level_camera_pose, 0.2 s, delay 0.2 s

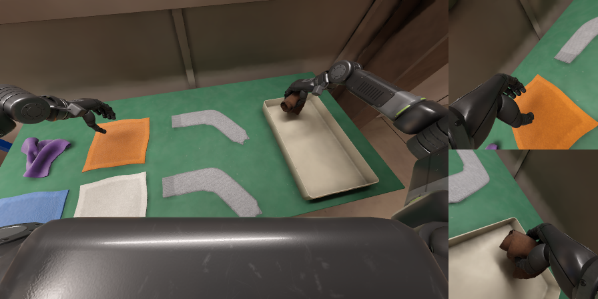R 309 499 517, 0 100 0, -66 0 75, 24, tips 15 26 124, 21 65 125, 4 65 126, -12 60 122, -27 62 109. L -438 444 355, 0 100 0, -10 0 -99, 50, tips 15 -14 124, 21 -79 125, 4 -79 125, -13 -80 122, -28 -82 109. Base. Head 0 60. Camera 1406, 0 88 48, 100 0 0
R577625379500600500434500575024t500500500i500500500m500500500r500500500l500500500 L390611339500600500490500401050t500500500i500500500m500500500r500500500l500500500 B500500500 E500500

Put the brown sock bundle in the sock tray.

R578626378500600500434500575022t500501501i500499500m500501500r500499500
